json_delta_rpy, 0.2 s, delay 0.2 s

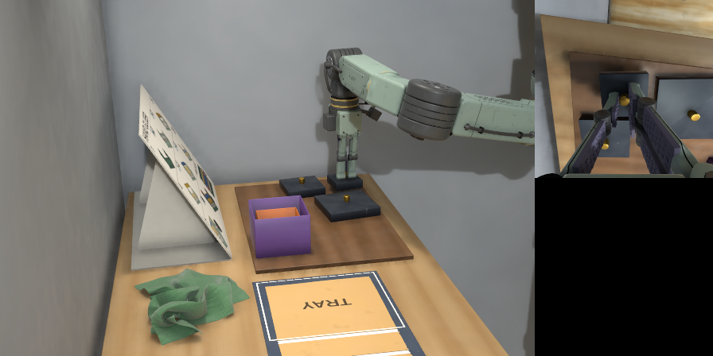R 642 -184 63, 0 0 -100, -22 98 0, 12. Base. Camera 835 1383 620, -1 -94 -34, -100 2 -4

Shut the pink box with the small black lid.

{"arm": {"position": {"x": 23.4, "y": 37.7, "z": 18.4}, "rotation": {"roll": -0.1, "pitch": 0.1, "yaw": -1.3}, "grip": 0.05}}
